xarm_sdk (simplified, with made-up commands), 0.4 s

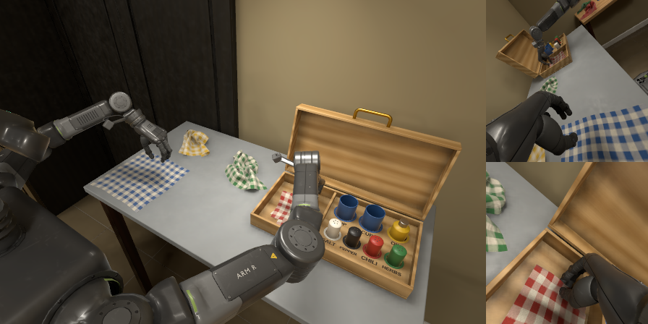R 684 -243 27, -17 0 -98, 98 0 -17, 1, tips 15 38 124, 24 53 126, 6 54 125, -10 42 57, -22 42 52. L 507 262 122, 0 0 -100, -26 96 0, 34, tips 15 -23 124, 23 -71 125, 6 -72 125, -10 -40 66, -21 -39 59. Base. Camera 0 -440 724, 66 43 -62, 54 -84 -1
right.set_servo_cartesian([683.6, -242.7, 26.9, -170.1, 0.1, 90.1])
right.set_gripper_position(7)
right.move_thumb(14.8, 37.7, 124.1)
right.move_index(23.8, 53.0, 126.1)
right.move_middle(6.2, 54.0, 125.1)
right.move_ring(-9.9, 42.5, 57.3)
right.move_little(-22.0, 41.7, 51.5)
left.set_servo_cartesian([506.6, 261.8, 122.0, -180.0, -0.2, -164.8])
left.set_gripper_position(298)
left.move_thumb(14.8, -22.7, 124.0)
left.move_index(23.4, -71.1, 124.9)
left.move_middle(6.3, -71.5, 125.4)
left.move_ring(-9.8, -40.0, 66.2)
left.move_little(-21.0, -39.5, 59.0)
base.move(0.0, 0.0, 0.0)

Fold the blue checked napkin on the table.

right.set_servo_cartesian([683.4, -242.8, 27.0, -170.1, 0.1, 90.1])
right.set_gripper_position(278)
right.move_thumb(15.3, 23.8, 124.6)
right.move_index(23.9, 69.5, 125.5)
right.move_middle(6.2, 69.5, 125.7)
right.move_ring(-9.9, 41.2, 63.0)
right.move_little(-21.3, 38.6, 59.2)
left.set_servo_cartesian([506.7, 261.8, 122.0, -179.9, -0.2, -164.8])
left.set_gripper_position(299)
left.move_thumb(14.9, -22.6, 124.0)
left.move_index(23.4, -70.6, 125.0)
left.move_ring(-9.9, -40.0, 66.0)
left.move_little(-21.4, -39.7, 58.5)
base.move(0.1, 0.0, 0.0)
